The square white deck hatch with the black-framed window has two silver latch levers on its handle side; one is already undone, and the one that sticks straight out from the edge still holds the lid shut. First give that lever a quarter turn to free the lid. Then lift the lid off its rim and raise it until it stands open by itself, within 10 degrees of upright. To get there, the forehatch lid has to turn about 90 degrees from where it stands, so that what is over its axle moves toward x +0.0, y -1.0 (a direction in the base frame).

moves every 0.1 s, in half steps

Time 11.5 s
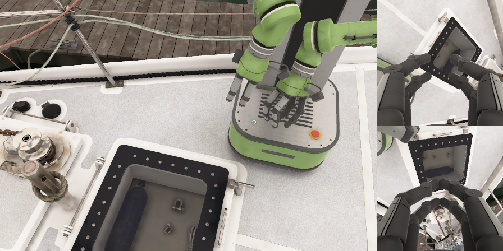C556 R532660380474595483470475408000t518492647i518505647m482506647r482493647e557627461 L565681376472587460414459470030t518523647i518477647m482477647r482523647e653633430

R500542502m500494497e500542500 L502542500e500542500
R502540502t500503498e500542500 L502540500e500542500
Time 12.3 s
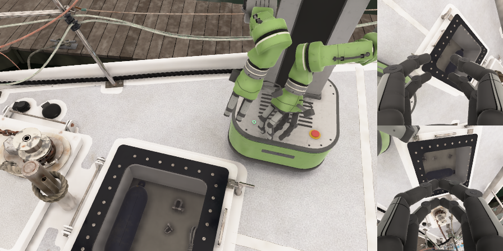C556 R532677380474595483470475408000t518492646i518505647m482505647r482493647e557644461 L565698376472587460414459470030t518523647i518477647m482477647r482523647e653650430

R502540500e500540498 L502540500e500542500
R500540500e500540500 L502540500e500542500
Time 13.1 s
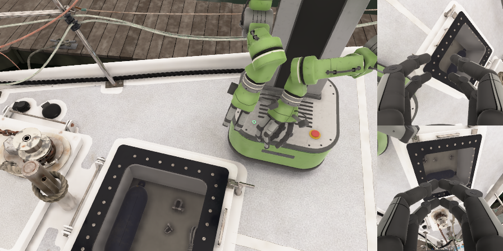C556 R532689380474595483470475408000t518492646i518504646m482505647r482493646e557658461 L565710376472587460414459471030t518523647i518477647m482477647r482523647e653664430

Rm500496498
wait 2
R500502502 L500502500
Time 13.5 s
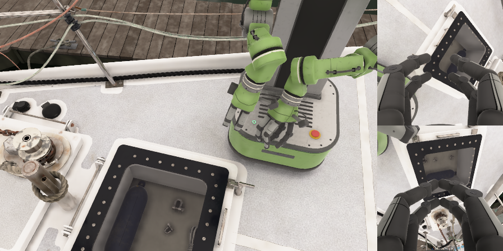C556 R532689380474595483470475408000t518492646i518504646m482505646r482493646e557659461 L565710376472587460414459471030t518523647i518477647m482477647r482523647e653665430

R500506502e500504500 L500506500e500504500
R500514500e500512500 L502514500e500512500
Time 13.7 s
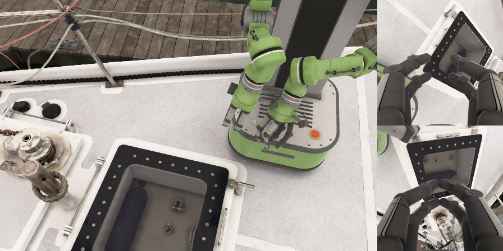C556 R532689380474595483470475408000t518492646i518504646m482505646r482493646e557659461 L565710376472587460414459470030t518523647i518477647m482477647r482523647e653665430

R500522500e500524498 L502524500e502524500
R502532500e500534500 L500532500e500532500
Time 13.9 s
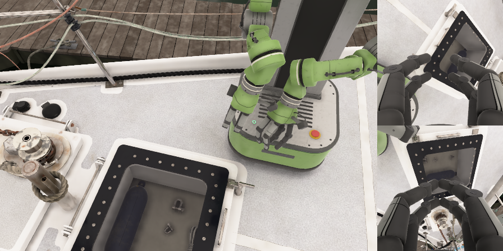C556 R532691380474595483470475408000t518492646i518504646m482505646r482493646e557661461 L565713376472587460414459470030t518523647i518477647m482477647r482523647e653667430

R502540500e500538502 L500540500e500536500
R500548500e500540502 L500546502e502538500
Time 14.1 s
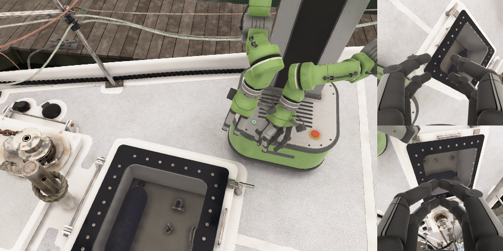C556 R532696380474595483470475408000t518492646i518504646m482505646r482493646e557665461 L565717376472587460414459470030t518523647i518477647m482477647r482523647e653671430

R500546502e500540502 L502546502e502540500
R500542502m500497498e500540500 L502542500e500540500
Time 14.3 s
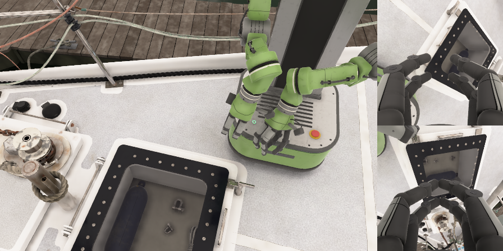C556 R532701380474595483470476408000t518492646i518504646m482505646r482493646e557669461 L565722377472587460414459471030t518523647i518477647m482477647r482523647e653675430

R502538500e500540500 L502540500e500540500
R502540500r500503498e500540500 L500540500e500540500
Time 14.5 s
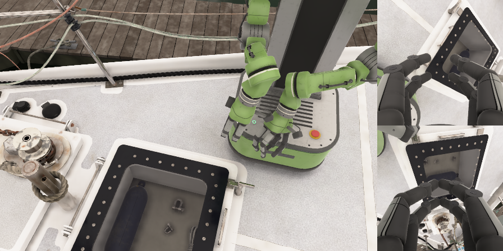C556 R532705380474595483470475408000t518492646i518504646m482506646r482493646e557673461 L565726376472587460414459470030t518523647i518477647m482477647r482523647e653679430

R500538500e500540500 L500538500e500540500
R500538502e500540498 L500536500e500540500
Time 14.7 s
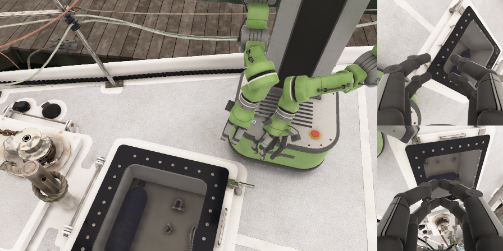C556 R532709380474595483470475408000t518492646i518504646m482506646r482493646e557677461 L565730376472587460414459471030t518523647i518477647m482477647r482523647e653683430

R500538500e500540500 L500540500e500540500
R502540500e500540500 L502542502e500540500
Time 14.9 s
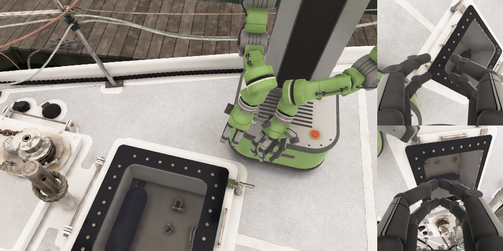C556 R532713380474595483470475408000t518492646i518504646m482506646r482493646e557682461 L565734376472587460414459471030t518523647i518477647m482477647r482523647e653687430

R502540500e500540500 L502540502e500540500
R500538500e500540500 L500538500e500540500
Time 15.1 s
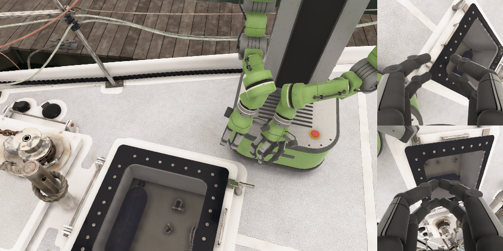C556 R532717380474595483470475408000t518492646i518504646m482506646r482493646e557686461 L565739377472587460414459470030t518523647i518477647m482477647r482523647e653691430

R500538500e500540500 L500538500e500540500
R500540500i500497498e500540500 L500540500e500540500
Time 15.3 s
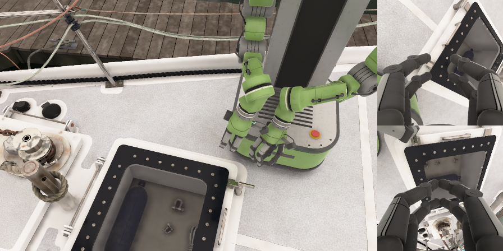C556 R532721380474595483470475408000t518492646i518504646m482506646r482493646e557690461 L565743376472587460414459470030t518523647i518477647m482477647r482523647e653695430

R502540502e500540500 L500540500e500540500
R502540502e500540500 L500540500e500540500
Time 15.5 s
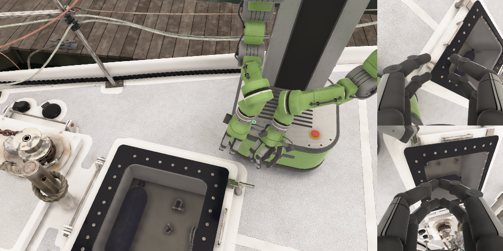C556 R532726380474595483470475408000t518492646i518505646m482506646r482493646e557694461 L565747376472587460414459470030t518523647i518477647m482477647r482523647e653700430

R500538500e500540500 L500538500e500540500
R500538500e500540498 L502538500e500540500
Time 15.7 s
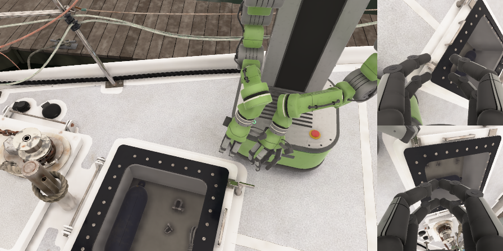C556 R532729380474595483470475408000t518492646i518505646m482506646r482493646e557698461 L565750376472587460414459470030t518523647i518477647m482477647r482523647e653704430

R500538500e500540500 L502538500e500540500
R500538500e500540500 L500538500e500540500
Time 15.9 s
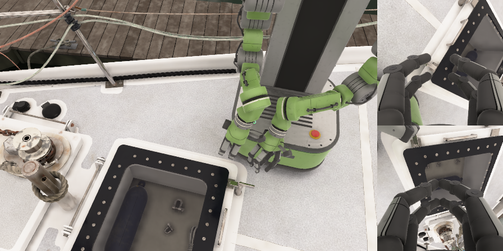C556 R532734380474595483470475408000t518492646i518505646m482506646r482493646e557702461 L565755376472587460414459470030t518523647i518477647m482477647r482523647e653708430

R500536500e500538500 L500536502e500540500
R500538500e500538500 L500538502e500540500
